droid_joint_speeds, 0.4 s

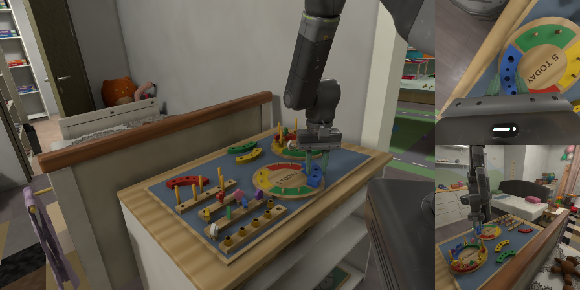R joints -35 62 97 0 21 24, 457 199 46, 0 0 -100, -19 98 0, 31. Torso joints 421. Base. Camera -276 232 439, 87 32 -39, 31 -95 -9

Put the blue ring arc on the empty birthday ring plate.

[0.00, 0.05, -0.02, 0.00, -0.03, 0.00, 0.81, -0.001, 0.000, 0.000, 0.000]
